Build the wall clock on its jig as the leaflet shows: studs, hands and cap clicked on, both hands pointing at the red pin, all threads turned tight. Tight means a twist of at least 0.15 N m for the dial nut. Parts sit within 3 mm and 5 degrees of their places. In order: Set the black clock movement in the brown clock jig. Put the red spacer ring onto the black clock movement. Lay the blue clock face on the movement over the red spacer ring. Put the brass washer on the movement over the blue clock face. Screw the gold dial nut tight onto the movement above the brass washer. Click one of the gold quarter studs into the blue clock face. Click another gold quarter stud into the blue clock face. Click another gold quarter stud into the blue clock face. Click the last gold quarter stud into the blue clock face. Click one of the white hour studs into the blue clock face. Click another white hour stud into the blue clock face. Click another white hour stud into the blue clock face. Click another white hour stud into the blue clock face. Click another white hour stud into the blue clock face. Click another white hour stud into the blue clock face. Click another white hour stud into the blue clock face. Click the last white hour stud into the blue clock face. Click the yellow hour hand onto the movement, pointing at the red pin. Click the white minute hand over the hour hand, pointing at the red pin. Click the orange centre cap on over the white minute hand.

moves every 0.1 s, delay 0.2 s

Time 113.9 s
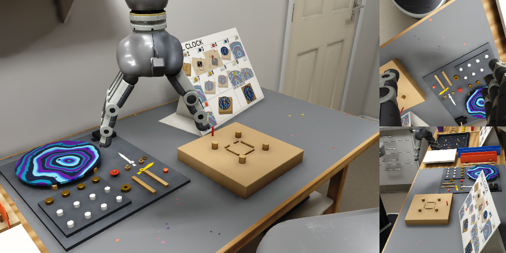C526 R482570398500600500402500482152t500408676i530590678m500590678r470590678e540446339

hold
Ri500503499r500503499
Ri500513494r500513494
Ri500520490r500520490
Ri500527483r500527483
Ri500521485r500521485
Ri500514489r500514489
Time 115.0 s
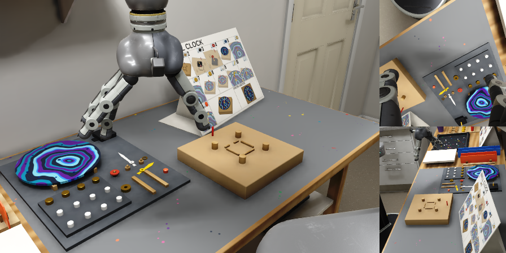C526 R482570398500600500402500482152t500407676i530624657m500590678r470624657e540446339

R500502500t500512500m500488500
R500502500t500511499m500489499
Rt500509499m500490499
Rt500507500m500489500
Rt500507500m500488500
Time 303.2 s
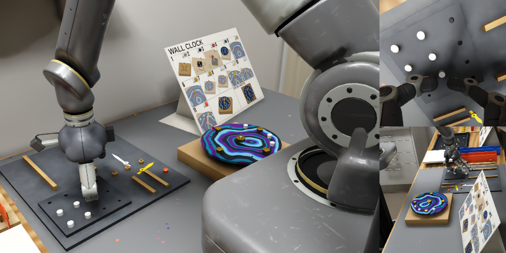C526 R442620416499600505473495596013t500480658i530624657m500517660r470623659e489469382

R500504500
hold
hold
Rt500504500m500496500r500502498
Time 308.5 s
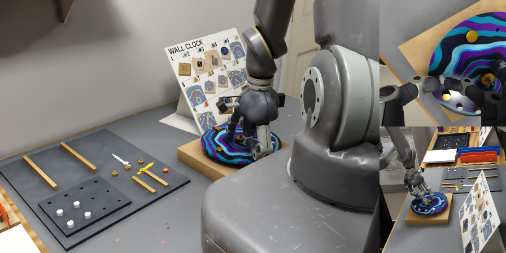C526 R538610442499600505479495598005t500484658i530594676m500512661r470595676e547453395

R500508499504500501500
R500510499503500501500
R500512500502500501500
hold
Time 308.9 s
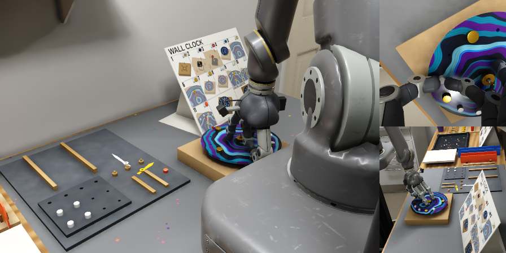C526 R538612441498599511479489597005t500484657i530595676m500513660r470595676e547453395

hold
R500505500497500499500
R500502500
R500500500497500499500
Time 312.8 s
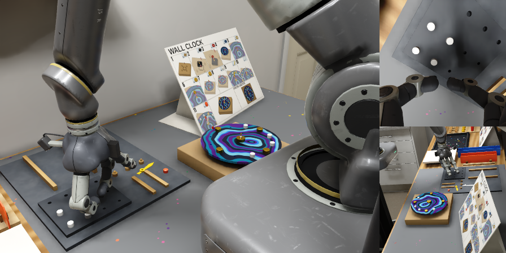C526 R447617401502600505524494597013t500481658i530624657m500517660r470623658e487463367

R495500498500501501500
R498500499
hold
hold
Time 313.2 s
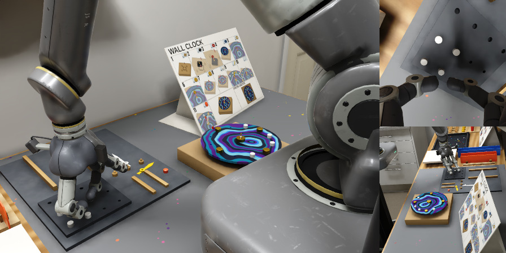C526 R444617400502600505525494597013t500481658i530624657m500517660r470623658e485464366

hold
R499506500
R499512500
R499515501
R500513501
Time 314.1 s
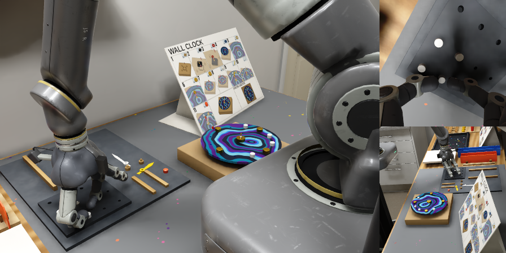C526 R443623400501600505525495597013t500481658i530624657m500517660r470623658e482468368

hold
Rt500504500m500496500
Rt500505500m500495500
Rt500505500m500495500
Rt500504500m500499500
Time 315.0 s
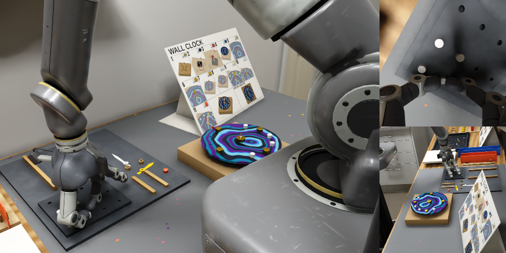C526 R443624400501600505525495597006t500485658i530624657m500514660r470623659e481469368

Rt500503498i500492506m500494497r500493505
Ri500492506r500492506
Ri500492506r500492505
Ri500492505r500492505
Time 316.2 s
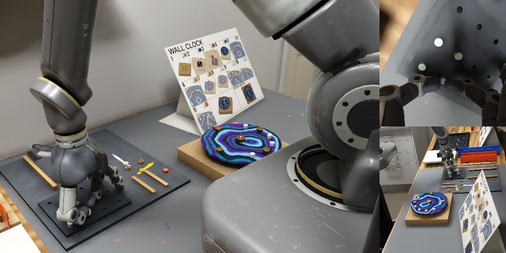C526 R444620400501600505525494597005t500484658i530602673m500513660r470597675e484466367

R544485519499501500500i500497501
R551488522
R553489524500502499500i500497501
R554489524i500497501
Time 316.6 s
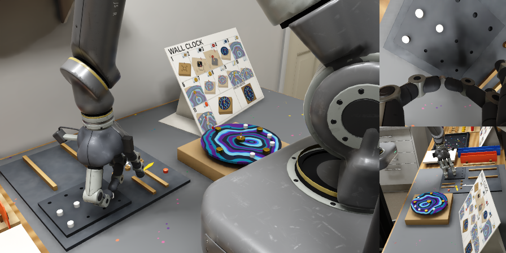C526 R458614406501600505526495596005t500484658i530598675m500513660r470595676e492460370

R554490524500501500500
R554490525500501500500
R553490526
R552490527500501499500
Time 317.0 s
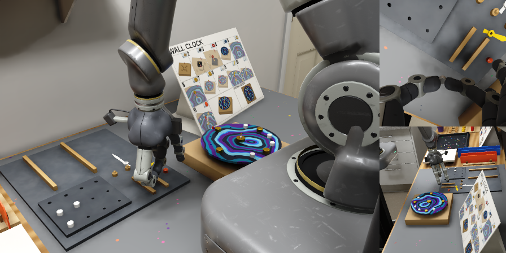C526 R485609418501600505528495596005t500484658i530595676m500513660r470595676e510452377

R552491528500502499500
R552492528
R550493528
R546494527e527499512
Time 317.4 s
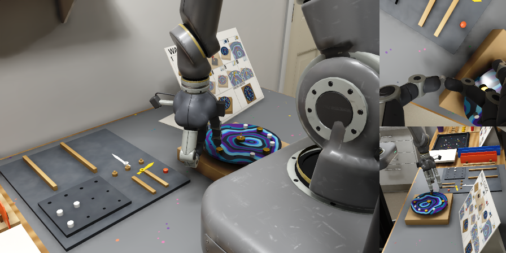C526 R505606429501600505529495595005t500484658i530595676m500513660r470595676e520450381

R537496523500501499500
R527499517
R517503511
R510505506
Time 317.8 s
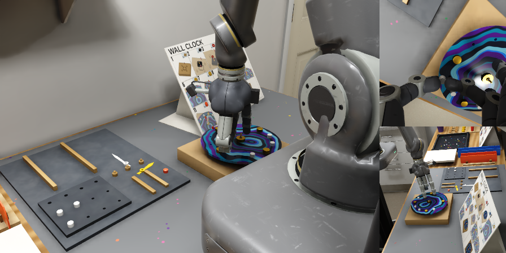C526 R524603439501600505530495595005t500484658i530595676m500513660r470595676e532449386

R505505504
R501503502
R499501500
hold
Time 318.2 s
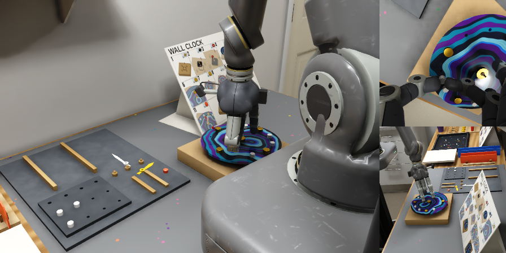C526 R528605442502600505530495595005t500484658i530595676m500513660r470595676e534451389

hold
hold
R500506500t500504498m500493497
R500511499
R500511499m500492496
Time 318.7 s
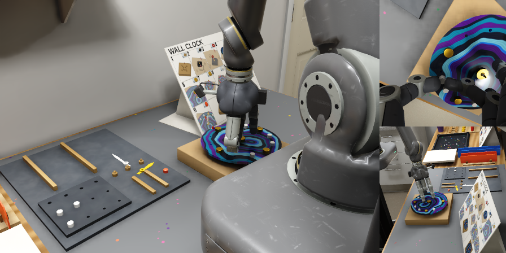C526 R527605442502600505530495595005t500484658i530595676m500513660r470595676e533451389

R500508500t500505497
R500505500
R500504500
R500504500
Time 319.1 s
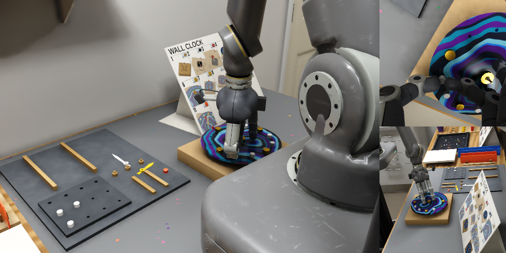C526 R527610442502600505530495595005t500484658i530595676m500513660r470595676e532453393

R500504499501500500500
R500506499503500499500
R500508499504500499500
R500510499503500499500
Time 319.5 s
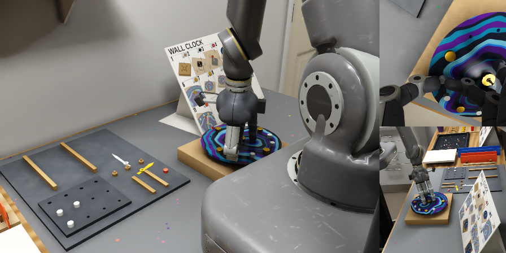C526 R527611442502600507530492595005t500484658i530595676m500513660r470596676e530454393

R500512500
R500511500500500500500
hold
R500506500498500500500
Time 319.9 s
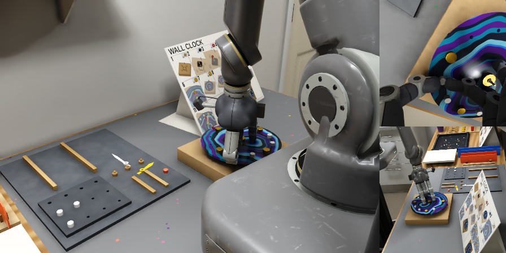C526 R527613442504599512530487594006t500484657i530595676m500514658r470596676e528454393

R500502500496500501500
R501500500496500501500
R501499500496500501500
hold
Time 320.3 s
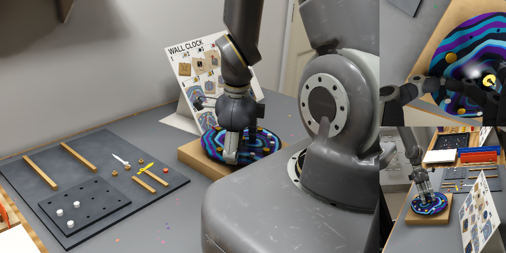C526 R527612442503599511531488594006t500484658i530595676m500513659r470596676e529454393

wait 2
Rt500503499m500496498
Rt500500499i500500501m500499500r500500501
Rt500498500i500500501m500502500r500500501
Rt500497500i500499500m500503500r500499500
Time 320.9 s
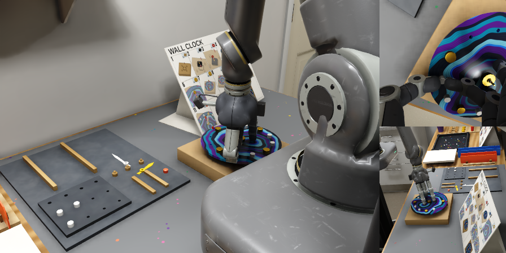C526 R527612442503600509531490595005t500484658i530596676m500513660r470596676e530454393

Rt500497500i500499500m500503500r500502499
hold
Rr500499500
Rt500499500i500499500m500501500r500499500
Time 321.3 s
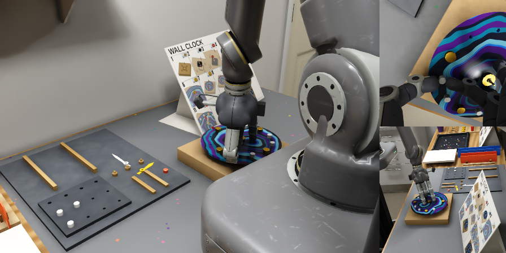C526 R527612442503600509531490595011t500481658i530596676m500516660r470599675e530454393

R500498499
R499492499r500497501
R489489496499503500500
R474490491499508500500i500513493r500512493
R459495485499513500500i500520489r500517491
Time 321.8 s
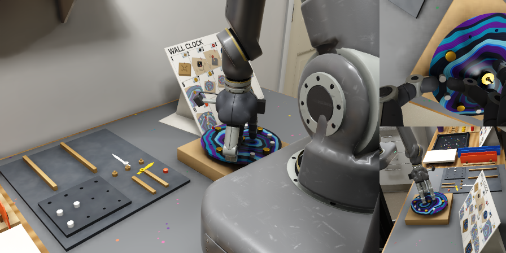C526 R527610441503600509531491595013t500481658i530595676m500517660r470596676e531453392

R450500482500515500500r500516490
R446503480500516500500i500514491r500516489
R443504480499517500500i500511491r500512490
R442505479499517501500i500508493r500509493
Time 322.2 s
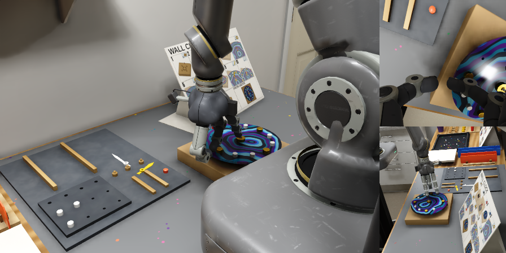C526 R508608435504600507549492587013t500481658i530614665m500517660r470612667e520452385

R443505479499517501500r500504497
R444505480500517501500i500503497r500505496
R443505479500517501500i500503497r500502498
R443505479499517501500i500503497
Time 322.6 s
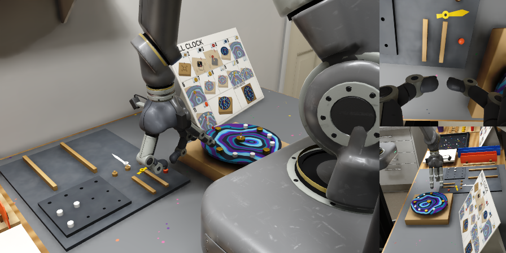C526 R483610426505600505571493570013t500481658i530620661m500517660r470623659e503456377

R443505479499517501500i500506495r500501499
R444505480500517501500e473516482
R446505480500516501500i500505496
R452505483500514501500i500503497
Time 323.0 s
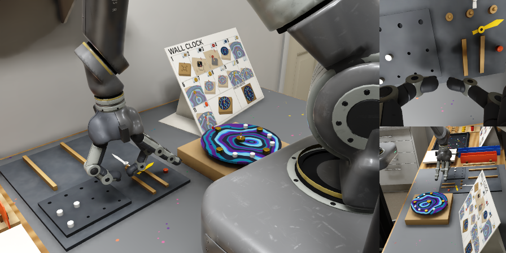C526 R455613415506600503589494546013t500481658i530622660m500517660r470623659e485464366

R463506487500512501500
R474507491500508501500
R484506494500505501500
R491505497
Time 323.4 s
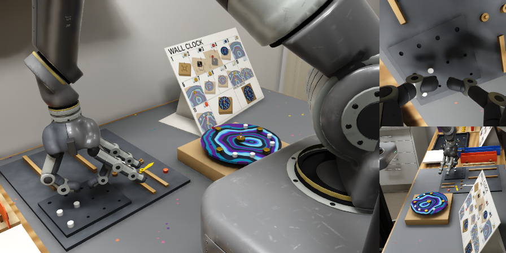C526 R437615409506600502595494529013t500481658i530624657m500517660r470623658e476471360

R496504499500501501500
hold
R500501500
hold
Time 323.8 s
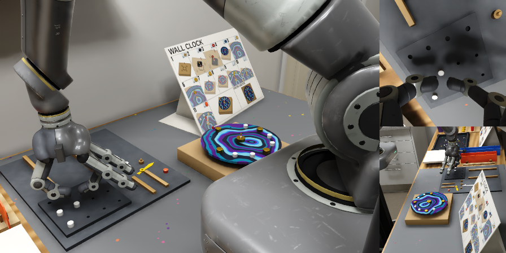C526 R435617408505600501596494526013t500481658i530625657m500517660r470623658e475473360

hold
hold
R501506500
R500512500
R499514500
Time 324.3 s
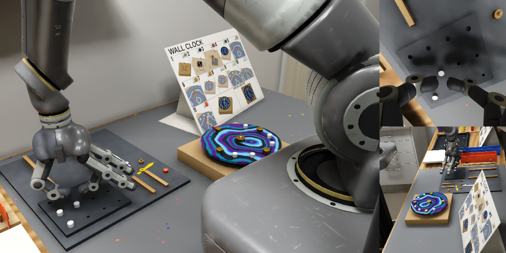C526 R435617408505600501596495526013t500481658i530625657m500517660r470623658e475473360

R500512500
R501509500
R500505501
hold
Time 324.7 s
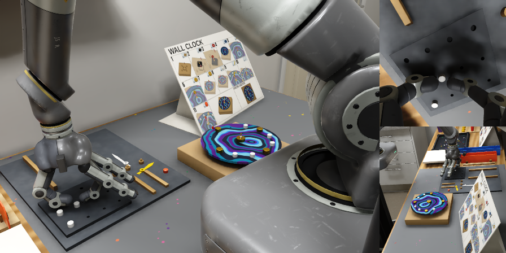C526 R435623408505600501596494526013t500481658i530625657m500517660r470623658e472476361

hold
Rt500504500m500496500r500501499
Rt500505500m500495500
Rm500495500
Rt500504500m500495500r500502498
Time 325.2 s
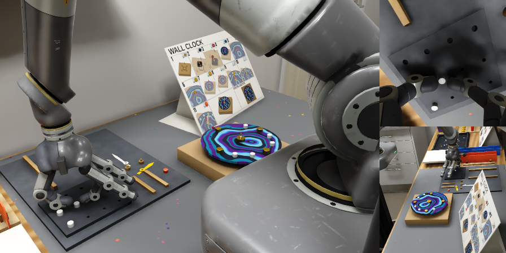C526 R435624409505600501596495526012t500481658i530625657m500516660r470623658e472477362

Rt500500499i500499501m500498498r500502498
Rt500502498i500495505m500495497r500499501
Ri500493506r500496503
Rt500503498i500493506m500494497r500494505
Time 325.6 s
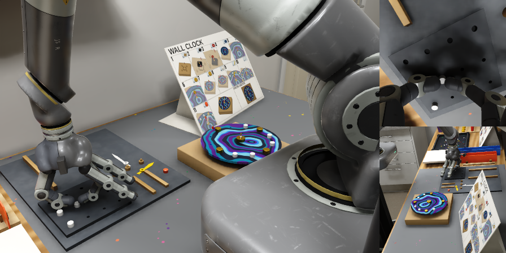C526 R435624409505600501596495526005t500484658i530624657m500513660r470622659e472477362

Rt500504498i500492506r500492506
Ri500492506r500492506
Ri500492506r500492506
Ri500492505r500492505
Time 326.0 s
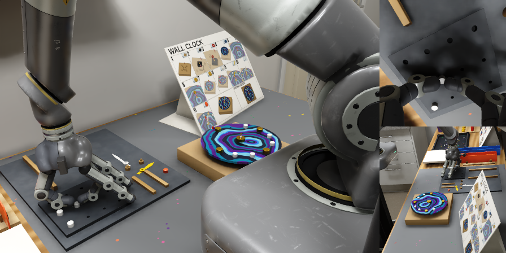C526 R435624409505600501596495526005t500484658i530617664m500512660r470616664e472477362

Ri500493505r500495503
R500499500
R500498500i500496502r500496502
R501496500i500502499r500495503
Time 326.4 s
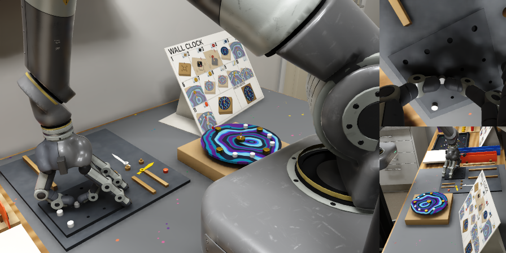C526 R435624409505600501596495526005t500484658i530607671m500512660r470606671e472477362

R501492500i500502498r500495503
R504488502i500499500r500496502
R515486509
R528485517i500495503
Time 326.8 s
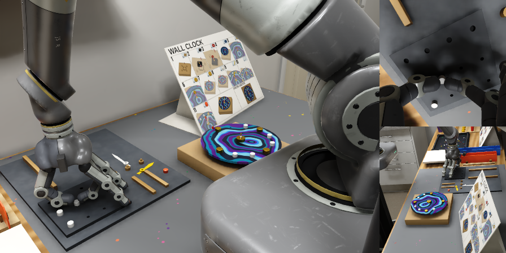C526 R435622409505600501596495526005t500484658i530606671m500512660r470602674e473476361

R539486525500501500500i500495503r500498501
R546488529
R548490531500501500500
R549490531
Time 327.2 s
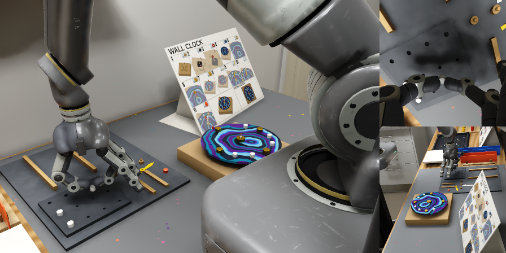C526 R446616415505600502596495526005t500484658i530601674m500512660r470599675e479469364

R549490531500501499500
R549491531499502499500
R549491530
R549490531
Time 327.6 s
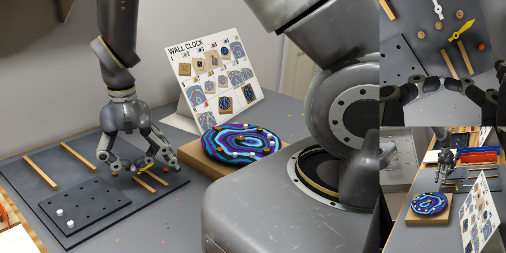C526 R467611429505600502597495525005t500484658i530599675m500512660r470598675e489464373

R550490531501501499500
R549491530e525495519
R546492529500501500500e525496520
R543493528500502500500
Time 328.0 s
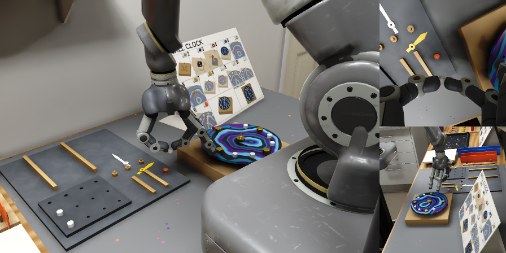C526 R489607442505600501597495523005t500484658i530599675m500512660r470598675e499460382

R535496522
R526499516
R517501511
R511503507
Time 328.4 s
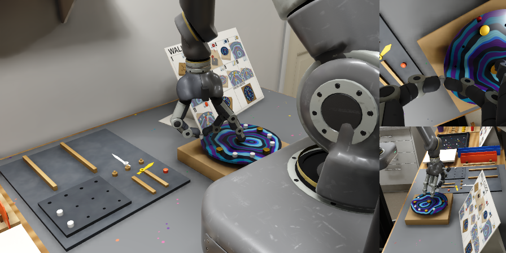C526 R508604454505600501598495521005t500484658i530599675m500512660r470598675e509459390

R505503503
R502502501
R500501500
hold
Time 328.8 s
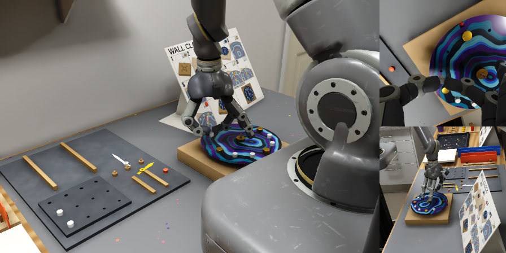C526 R513605457505600501598495521005t500484658i530599675m500512660r470598675e511461393

hold
R500506500t500505497i500500499m500493497r500499500
R499511499
R499511500i500499500r500499500
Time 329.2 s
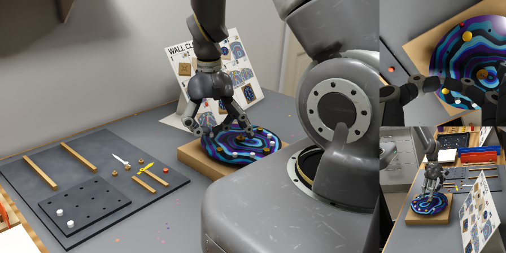C526 R513606457505600501598494521005t500484658i530598675m500512660r470597676e510461393

R499508500i500496501r500498501
R500505500t500506497
R500503500
R500503500
